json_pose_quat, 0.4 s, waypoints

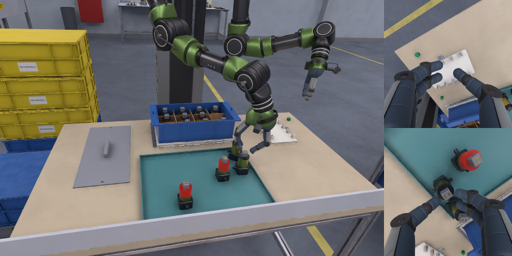R 553 122 109, -9 -18 -98, -46 -86 20, 25, tips 0 -21 145, 12 20 146, -12 20 147. L 341 461 190, 0 0 -100, 85 -53 0, 17, tips 0 18 146, 12 -17 147, -12 -16 146. Base. Camera 1145 -202 561, -83 19 -52, 19 98 5
{"right": {"position": [0.553, 0.122, 0.109], "rotation": [0.101, 0.964, -0.243, -0.021], "gripper": 0.025, "thumb": [0.000, -0.021, 0.145], "index": [0.012, 0.020, 0.146], "middle": [-0.012, 0.020, 0.147]}, "left": {"position": [0.341, 0.461, 0.190], "rotation": [0.002, -0.873, -0.487, 0.000], "gripper": 0.017, "thumb": [0.000, 0.018, 0.146], "index": [0.012, -0.017, 0.147], "middle": [-0.012, -0.016, 0.146]}, "base": [0.000, 0.000, 0.000]}

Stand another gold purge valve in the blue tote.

{"right": {"position": [0.553, 0.122, 0.091], "rotation": [0.100, 0.964, -0.244, -0.021], "middle": [-0.012, 0.021, 0.146]}, "left": {"position": [0.342, 0.461, 0.190]}}
